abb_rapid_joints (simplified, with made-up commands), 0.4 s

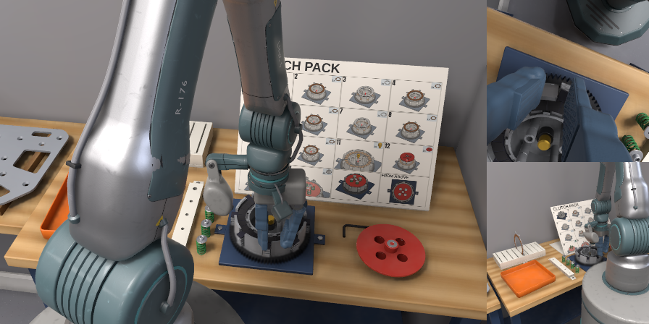R joints 7 22 143 -8 17 -22, 344 -51 85, -4 -4 -100, -38 92 -2, 22. Torso joints 258. Camera -203 -259 754, 70 33 -64, 43 -90 0
MoveAbsJ [7.2,22.0,142.8,-8.5,17.3,-21.5], v10, fine, tool0;
g_MoveTo 22.1;
Set_torso [257.6];

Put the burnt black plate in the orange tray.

MoveAbsJ [8.7,21.4,145.0,7.9,14.5,-33.9], v200, fine, tool0;
